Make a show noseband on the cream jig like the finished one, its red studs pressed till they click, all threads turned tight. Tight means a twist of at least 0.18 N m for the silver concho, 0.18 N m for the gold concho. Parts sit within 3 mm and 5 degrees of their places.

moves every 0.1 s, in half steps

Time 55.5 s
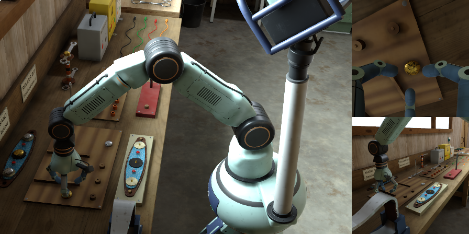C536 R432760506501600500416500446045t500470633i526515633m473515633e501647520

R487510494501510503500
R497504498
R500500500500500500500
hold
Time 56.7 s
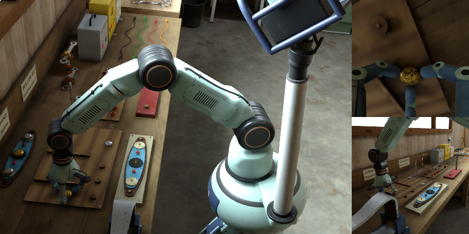C536 R431769506500600500414500449037t500473633i522513633m477513633e497652519

Ri496498500m504498500
Ri496498500m504498500
Rt500503500i496497500m504498500
Rt500498500i500499500m504497500
Rt500501498i497498498m503498498
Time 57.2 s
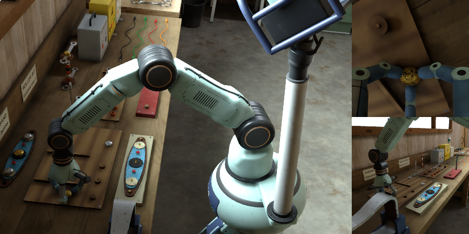C536 R431769506500600500414500449029t500476633i520511633m481511633e497652519

R500500500t500502498i495497497m504498497
R500488500t500503498i495498497
R502470501500498500500t500504498i494498497m504498498
R507446504500486500500
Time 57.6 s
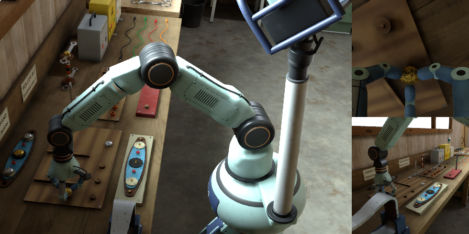C536 R431764507500600500415500447027t500477632i518511632m482510632e498651519

R515432510500470500500t500504498i495497497m505498497
R540436527500458500500t500505498i495495497m506497497
R567454543500450500500i494495496m507497496
R584476554500444500500i493494496m508496496
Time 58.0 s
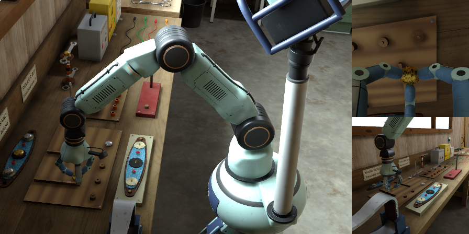C536 R442753514499600500437499422027t500478632i518511632m482510632e508639523

R589492560499440497500t500506497i492494495m508496495
R589498558499438497500t500507497i492493495m509496495
R591500559501436498500t500507496i491493494m510495494
R591500559501438498500
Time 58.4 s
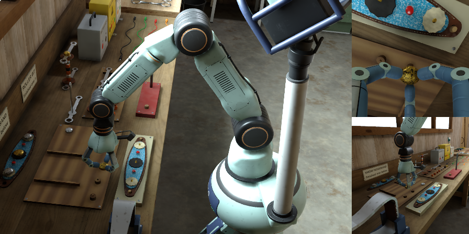C536 R461753527500600500479500402027t500477633i518511632m482510632e520629528

R588500559501438498500
R580502554500442500500
R569508544500444500500
R548510532501448498500
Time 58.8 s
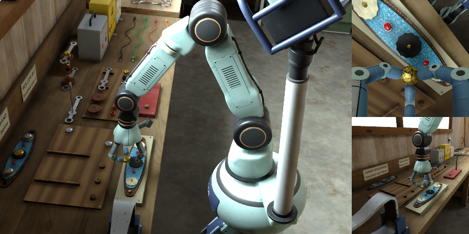C536 R478754538499600499522500403027t500477633i518511632m482510632e530623532

R530510520501456498500
R515506510501474498500
Rt500506496i493493495m508496495
Rt500505497i495494496m507497496
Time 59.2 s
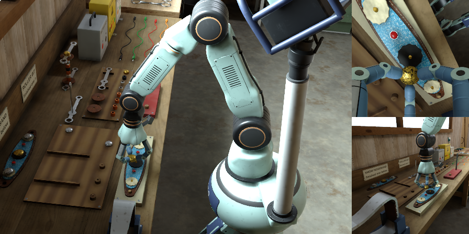C536 R480755540500600500538500407027t500477633i518511632m482510632e531622533

hold
R500502500
R506504506
R512508515
R515516520
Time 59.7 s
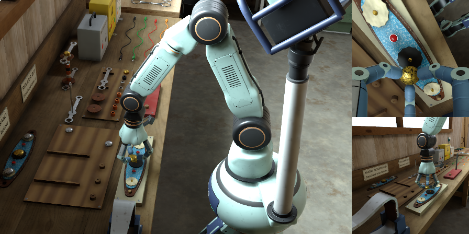C536 R482756541500600500538500407027t500477633i518510632m482510632e530622534

R517522518
R510522509
R503518502
R500514500
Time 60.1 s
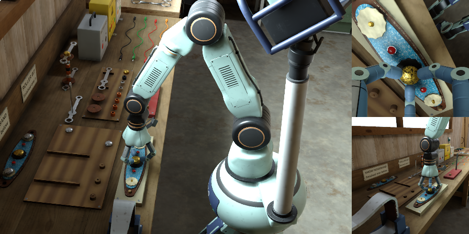C536 R484760544500600500537500407027t500477633i518510632m482510632e528624535

R500510500
R500506500i495494496
R500506500500498500500t500506497i494493496
Rt500507497i493493495m508496496
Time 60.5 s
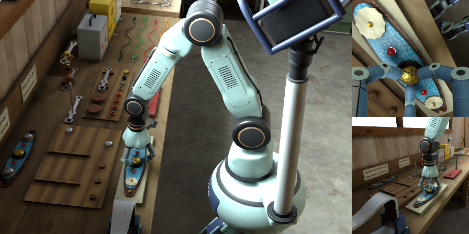C536 R484761544500600500538500407027t500477632i518510632m482510632e527624535

Ri492492495m509495495
R500504500500504500500t500508496i491491494m510495494
R500504500500528500500t500509496i490491493m511494494
R500504500500556500500
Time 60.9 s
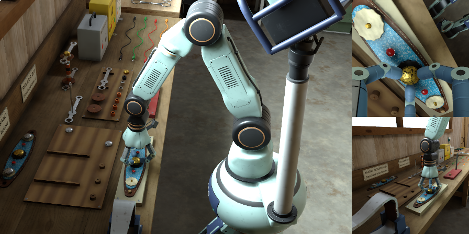C536 R484761544500600500530500405027t500477632i518510632m482510632e527624535

R497504501500584500500
R497506501500602500500
R499506502500610500500
R499506502500612500500
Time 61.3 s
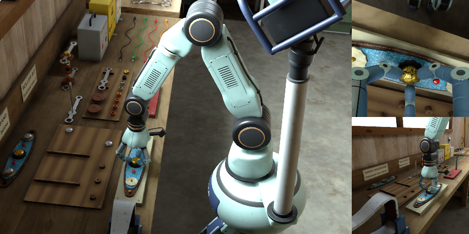C536 R483761544500600500461500408027t500477632i518510632m482510632e527624535

R499504502500612500500
R499504504500612500500
R499506504500614500500
R501506503500612500500
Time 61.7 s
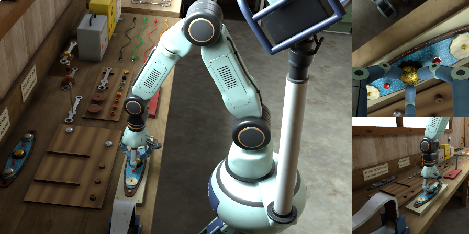C536 R483761544500600500406500467027t500477632i519510632m482510632e527624536

R501506503500612500500
R501506503500610500500
R502506501500614500500
R503506502500612500500
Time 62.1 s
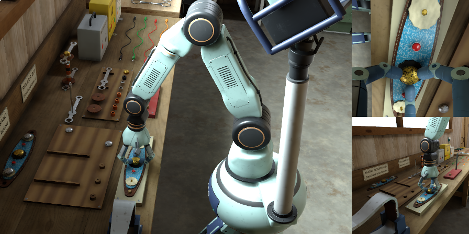C536 R483761545500600500412500548027t500477632i518510632m482510632e527624536

R503506502500614500500
R504506501500612500500
R503506499501614498500
R503506499501612498500
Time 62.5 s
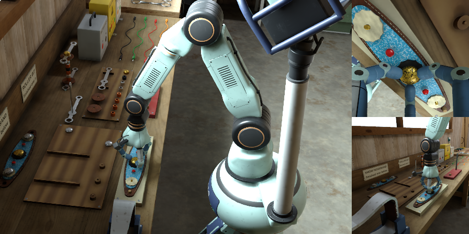C536 R484761545500600500478500598027t500477632i519510632m482510632e527624536

R503506499502612501500
R504506498502614501500
R504506498501614498500
R504506498501612498500
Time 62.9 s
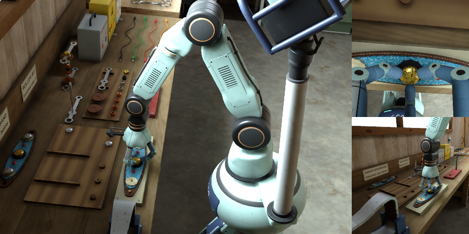C536 R484761545500600500558500582027t500477632i519510632m482510632e527624536

R502506497500612500500
R502506497500610500500t500506497i492493495m508495495
R502506497501594498500t500502499i497497498m503498498
R502506497501568498500t500499500i501501500m499501500
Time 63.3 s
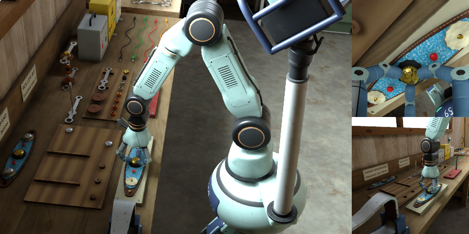C536 R484761544500600500598500518027t500477632i519510632m482510632e527624536

R501506498500514500500t500497500i503502500m497502500
R501504498498460499500t500495500i504503500m496503500
R500502500498420499500t500496500
R497500501500400500500t500498500m497502500
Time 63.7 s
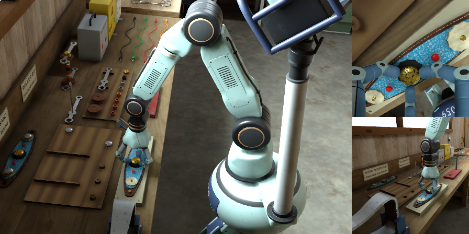C536 R484762544500600500593500537035t500473632i522512632m479512632e527624536

R497500501500394500500
R500500500500390500500t500501501i501501501m498501501
R500500500500392500500
R500498500500390500500
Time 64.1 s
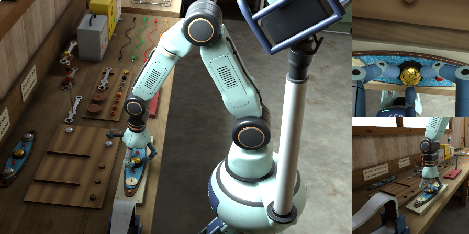C536 R484762544500600500537500593037t500473633i523513632m477513632e526624536

R500500500498390499500
R500500500498392499500
R499500502497392501500
R500500500499392502500
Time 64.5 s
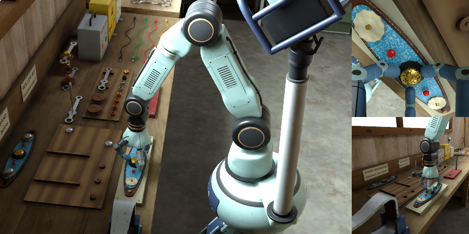C536 R484762544500600500458500591038t500473633i523513633m477513633e526624536

R500500500500388500500
R500500500500392500500
R500500500500392500500
R500500500500392500500
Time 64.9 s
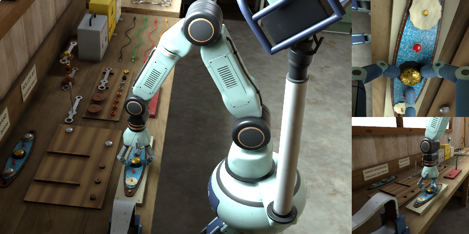C536 R484762544500600500405500530038t500473633i523513633m477513633e527624536

R500500500498390499500
R500500500498392499500
R500500500500392500500
R500500500500392500500
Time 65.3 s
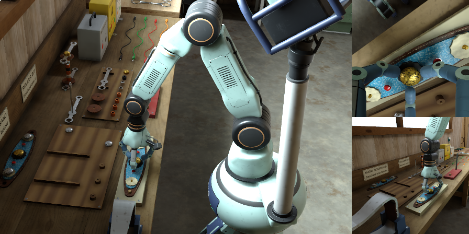C536 R484762544500600500413500450038t500473633i523513633m477513633e527624536

R500500500500390500500
R500502500500390500500
R500502500500390500500
R500500500500390500500
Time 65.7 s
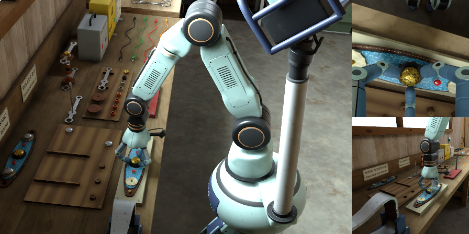C536 R484762544500600500478500402038t500473633i523513633m477513633e526625536

R500500500500390500500
R500500500498390499500
R500500500498390499500
R500500500499396502500t500505500i495498500m504498500
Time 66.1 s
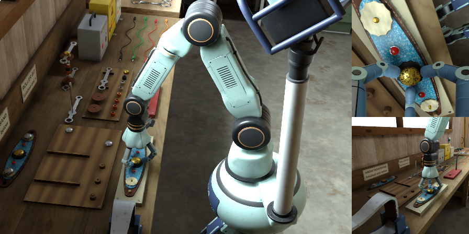C536 R484762544500600500557500418038t500473633i523513633m477513633e526625536

R500500500499410502500
R500500500500432500500t500505500i495498500m505498500
R500500500500460500500t500499500i495497500m504497500
Ri500499500m504497500
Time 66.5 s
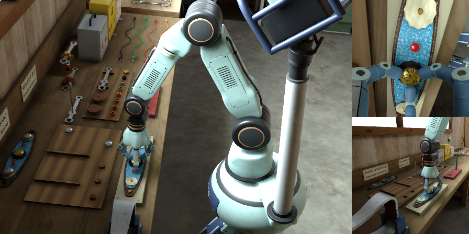C536 R484762544500600500590500457029t500477633i519512633m481511633e526624536

Rt500501498i497497498m502499498
Rt500503498i495497497m505498497
R500502500500504500500t500505498i494496497m505498497
R500500500500528500500t500504499
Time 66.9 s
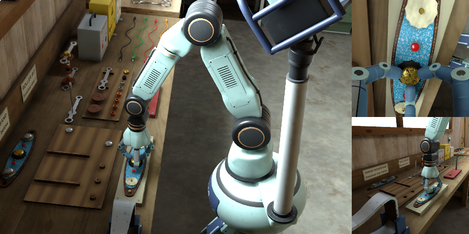C536 R484762544500600500590500457027t500477632i518511633m482510632e527624536

R500500500500556500500t500503499
R500502500500582500500
R500502500501600498500
R500502500501608498500
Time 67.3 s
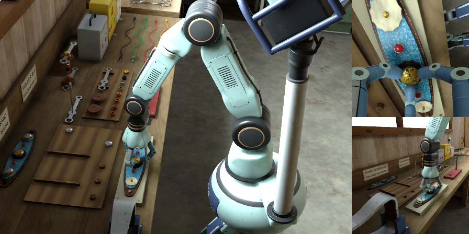C536 R484762544500600500553500415027t500477632i518511633m482510632e527624536

R500502500500610500500i495497497
R502502501500610500500
R502502501500610500500
R500502500501610498500
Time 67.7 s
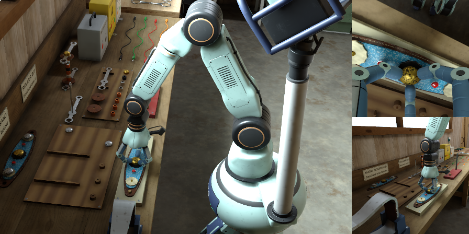C536 R484762544500600500473500404027t500477632i518511633m482510632e527624536

R500502500501610498500
R502502501500608500500
R503502499500608500500
R503502499500608500500
